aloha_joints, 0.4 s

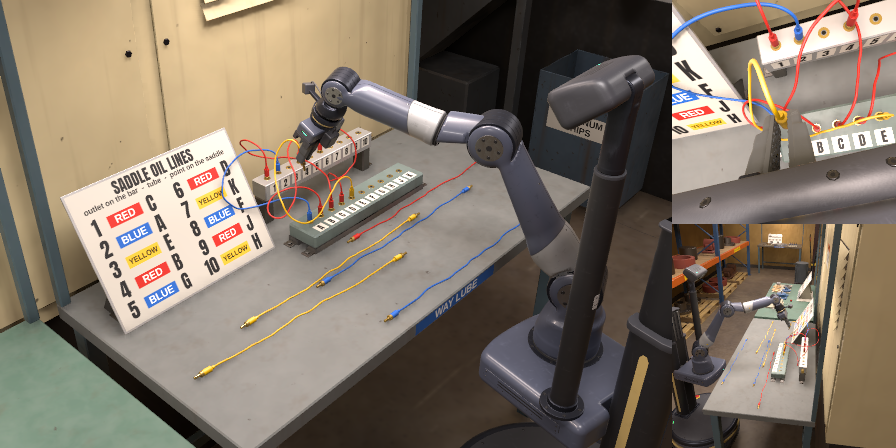R joints -31 40 36 -7 77 16, 627 313 1082, 46 13 -88, 26 -96 -1, 10. Torso joints 368. Base. Camera -729 1206 1937, 68 -49 -54, -59 -81 0
[-0.547, 0.693, 0.622, -0.129, 1.341, 0.281, 0.10, 0.368, 0.000, 0.000, 0.000]

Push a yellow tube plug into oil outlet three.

[-0.341, 0.835, 0.462, 0.150, 1.156, -0.211, 0.00, 0.368, 0.000, 0.000, 0.000]
